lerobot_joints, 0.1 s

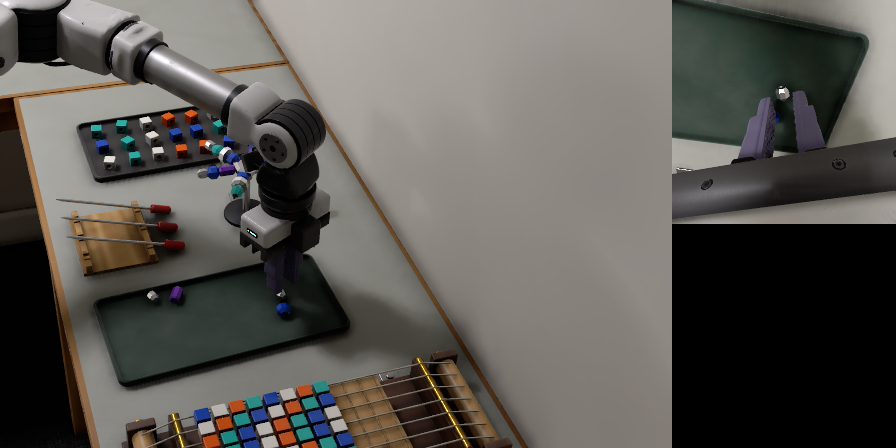R joints -33 89 96 94 92 84 -168, 762 -134 41, 0 0 -100, 96 28 0, 19. Torso joints 637. Base. Camera 279 -969 930, 43 64 -64, 86 -50 7
{"j1.pos": -32.7, "j2.pos": 88.7, "j3.pos": 96.5, "j4.pos": 94.5, "j5.pos": 91.9, "j6.pos": 83.5, "j7.pos": -168.0, "grip.pos": 17, "t1.pos": 636.9, "forward.pos": 0.0, "left.pos": 0.0, "turn_left.pos": 0.0}

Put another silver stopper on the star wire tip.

{"j1.pos": -32.6, "j2.pos": 87.7, "j3.pos": 97.5, "j4.pos": 94.3, "j5.pos": 93.0, "j6.pos": 82.5, "j7.pos": -168.3, "grip.pos": 17, "t1.pos": 636.9, "forward.pos": -0.1, "left.pos": 0.0, "turn_left.pos": 0.0}
